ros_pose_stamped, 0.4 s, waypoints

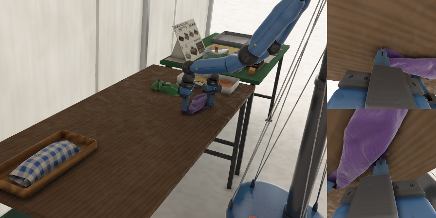R 450 -8 813, 0 0 -100, -64 -77 0, 2. L 539 155 829, 0 0 -100, 2 -100 0, 2. Base. Camera -43 1965 1632, 33 -86 -40, -92 -39 7
right_pose: {position: {x: 0.4498, y: -0.0080, z: 0.8133}, orientation: {x: -0.941, y: 0.339, z: -0.002, w: 0.000}}
right_gripper: {position: 0.0024}
left_pose: {position: {x: 0.5385, y: 0.1550, z: 0.8287}, orientation: {x: -1.000, y: -0.010, z: -0.001, w: 0.002}}
left_gripper: {position: 0.0023}
base: {forward: 0.0000, left: 0.0000, turn_left: 0.000}

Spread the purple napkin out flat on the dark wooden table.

right_pose: {position: {x: 0.4499, y: -0.0088, z: 0.8181}, orientation: {x: -0.942, y: 0.335, z: -0.002, w: 0.000}}
right_gripper: {position: 0.0000}
left_pose: {position: {x: 0.5388, y: 0.1551, z: 0.8313}, orientation: {x: -1.000, y: -0.001, z: 0.000, w: -0.002}}
left_gripper: {position: 0.0054}
base: {forward: 0.0000, left: -0.0001, turn_left: 0.000}
